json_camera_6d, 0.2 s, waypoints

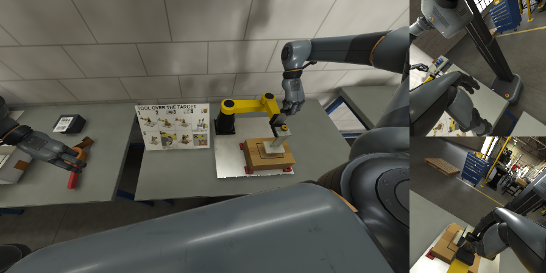R 377 -124 612, 15 49 86, 4 87 -50, 13, tips 17 34 123, 25 62 125, 6 64 124, -13 41 58. L -488 99 493, 2 54 84, -95 -25 18, 77, tips 17 0 124, 28 -93 125, 6 -93 125, -13 -41 66. Base. Head -13 58. Camera 824, 0 -53 -85
{"right": {"position": [0.377, -0.124, 0.612], "rotation": [0.988, -0.107, -0.112, 0.037, 0.865, -0.500], "gripper": 0.013, "thumb": [0.017, 0.034, 0.123], "index": [0.025, 0.062, 0.125], "middle": [0.006, 0.064, 0.124], "ring": [-0.013, 0.041, 0.058]}, "left": {"position": [-0.488, 0.099, 0.493], "rotation": [-0.307, 0.803, -0.511, -0.951, -0.250, 0.179], "gripper": 0.077, "thumb": [0.017, 0.000, 0.124], "index": [0.028, -0.093, 0.125], "middle": [0.006, -0.093, 0.125], "ring": [-0.013, -0.041, 0.066]}, "base": [0.000, 0.000, 0.000], "head": [-0.221, 1.014]}

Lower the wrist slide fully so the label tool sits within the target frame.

{"right": {"position": [0.376, -0.117, 0.631], "rotation": [0.988, -0.107, -0.108, 0.040, 0.867, -0.497], "gripper": 0.000, "thumb": [0.020, 0.060, 0.112], "index": [0.023, 0.045, 0.119], "middle": [0.006, 0.049, 0.118], "ring": [-0.013, 0.041, 0.058]}, "left": {"position": [-0.488, 0.097, 0.494], "rotation": [-0.307, 0.802, -0.513, -0.951, -0.250, 0.179], "gripper": 0.077, "thumb": [0.017, 0.000, 0.124], "index": [0.028, -0.094, 0.125], "middle": [0.006, -0.094, 0.125], "ring": [-0.013, -0.041, 0.066]}, "base": [0.000, 0.000, 0.001], "head": [-0.220, 1.014]}
